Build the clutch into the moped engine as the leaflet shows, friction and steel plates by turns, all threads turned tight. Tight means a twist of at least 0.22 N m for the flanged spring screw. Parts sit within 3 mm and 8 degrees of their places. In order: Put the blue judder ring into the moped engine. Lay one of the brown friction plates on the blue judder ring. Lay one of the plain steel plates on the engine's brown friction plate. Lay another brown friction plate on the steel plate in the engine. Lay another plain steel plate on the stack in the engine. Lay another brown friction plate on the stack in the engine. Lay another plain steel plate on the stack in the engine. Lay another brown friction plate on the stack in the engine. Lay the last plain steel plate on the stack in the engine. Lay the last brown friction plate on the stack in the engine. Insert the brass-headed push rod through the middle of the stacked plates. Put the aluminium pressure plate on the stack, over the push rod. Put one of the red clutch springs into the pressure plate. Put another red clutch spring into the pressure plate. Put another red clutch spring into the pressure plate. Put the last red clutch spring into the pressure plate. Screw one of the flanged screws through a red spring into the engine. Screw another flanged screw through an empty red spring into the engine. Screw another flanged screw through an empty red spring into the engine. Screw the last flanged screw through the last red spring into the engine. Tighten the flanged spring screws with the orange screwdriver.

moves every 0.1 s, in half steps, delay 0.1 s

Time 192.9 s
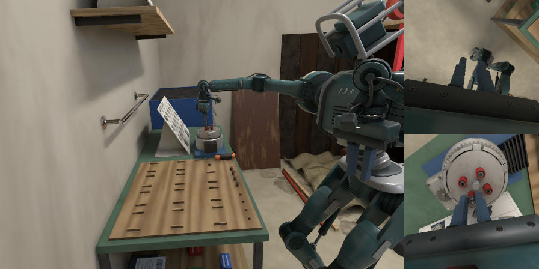C518 R504600603500600499468500405016e579545598 L587571380500600500456500590021e645546345

R496498500502624499500e498492497
R496498500502624499500
R496498500503622501500
R497498502503622501500
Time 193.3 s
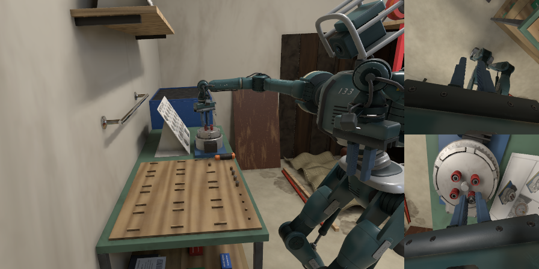C518 R504600602501600499406500466016e579545598 L587571380500600500456500590021e645546345

R497498502501622502500
R497498502500622500500
R498498501500622500500
R498498501502624499500e499494498
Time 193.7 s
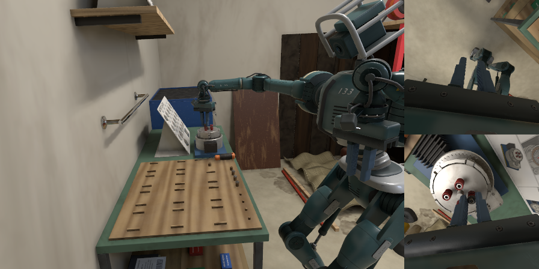C518 R503600602500600499421500561016e579545598 L587571380500600500456500590021e645546345

R498498501502616499500
R498498501500572500500
R498498501501526502500
hold
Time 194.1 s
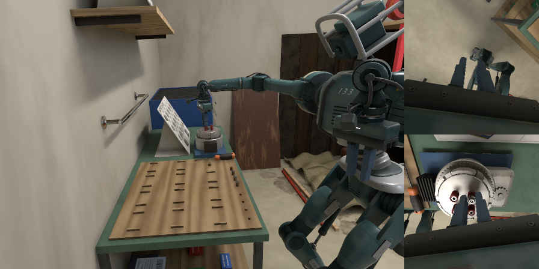C518 R503600603500600500474501596016e579544598 L587571380500600500456500590021e645546345

hold
R498498501500450500510
R498500501498400501505
R500502500498378501500
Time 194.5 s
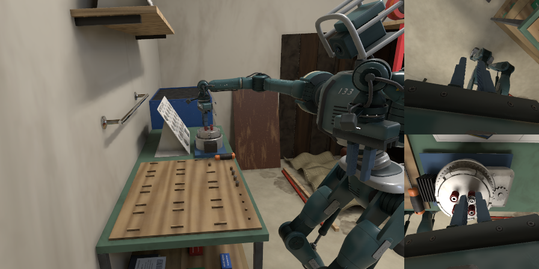C518 R503600603500600500463500593019e579544598 L587571380500600500456500590021e645546345

R503502501500378500500
R502500499501378502500
R500500500499378503500e501496502
R498500501498378501500
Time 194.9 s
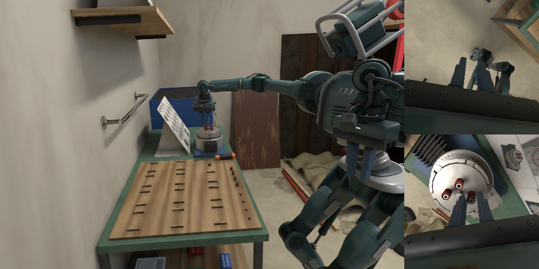C518 R503600603500600500404500530021e579545598 L587571380500600500456500590021e645546345

R500498500500376500500
R500500500500376500500
R501500502498378501500
R500500500498378501500
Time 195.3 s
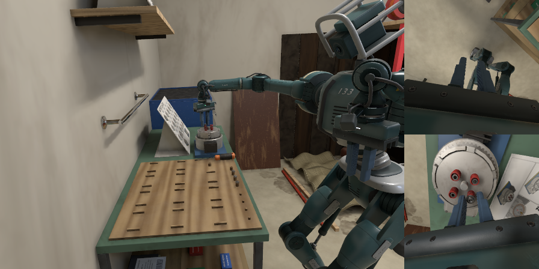C518 R503600603500600500418500443021e578545598 L587571380500600500456500590021e645546345

R500500500499378503500
R500500500501378502500e503494501
R500500500500378500500
R499500498498378501500
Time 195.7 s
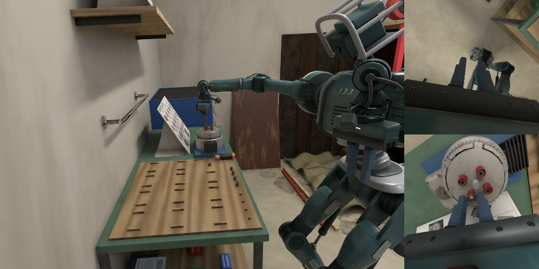C518 R503600603500600500493500400021e579545598 L587571380500600500456500590021e645546345

R500502500498378501500
R501500502500378500500
R500498500500378500500
R500500500498378501500
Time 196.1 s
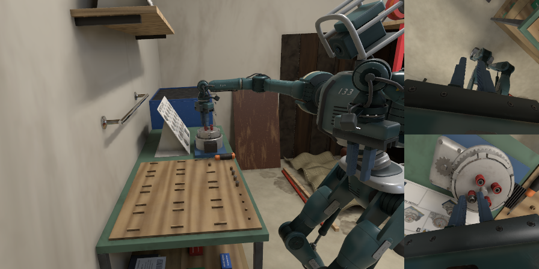C518 R503600603500600500574500432021e579545598 L587571380500600500456500590021e645547345

R500502500498378501500
R500500500498378501500e497496499
R500500500498378501500
R500498500499378503500
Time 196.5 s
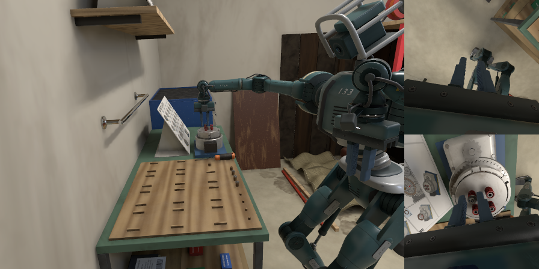C518 R503600603500600499596500527021e579545598 L587571380500600500456500590021e645546345

R501500502501378502500
R500500500500378500500
R499500498500386500500
R499500498500426500500
